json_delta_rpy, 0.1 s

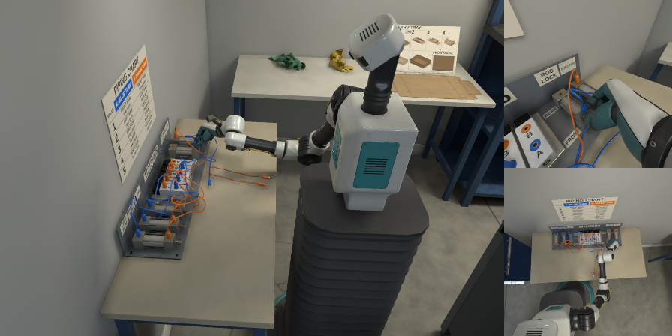R 561 -445 930, 61 18 -78, 39 -92 10, 0, tips 16 37 123, 16 58 126, 7 45 63, -10 43 56, -22 41 51. Base. Camera 283 906 1864, 2 -79 -61, -100 -4 2

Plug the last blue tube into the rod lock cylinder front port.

{}
